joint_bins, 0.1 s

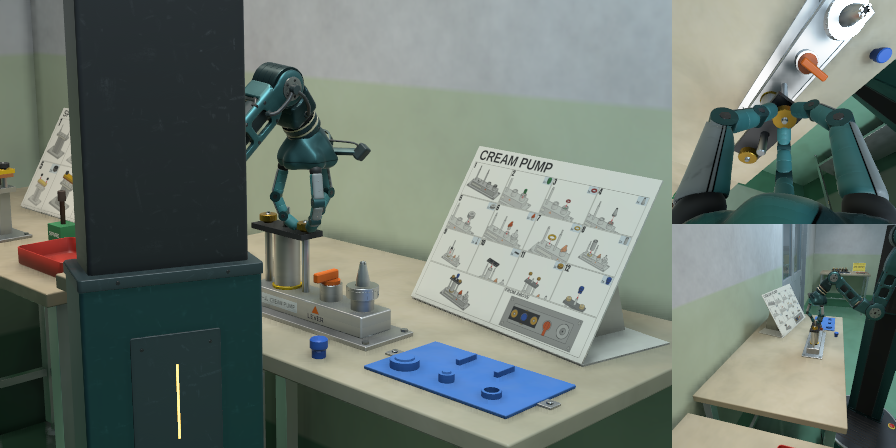R joints 73 3 129 8 -93 171, 190 -321 1015, 0 0 -100, -47 88 0, 21, tips 0 -17 150, 15 9 151, -19 11 152. Torso joints 802. Base. Camera -1422 312 1397, 90 -38 -22, -39 -92 0

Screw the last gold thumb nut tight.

128 128 128 128 128 128 16 128 123 130 135 132 130 121 132 131 128 128 128 128
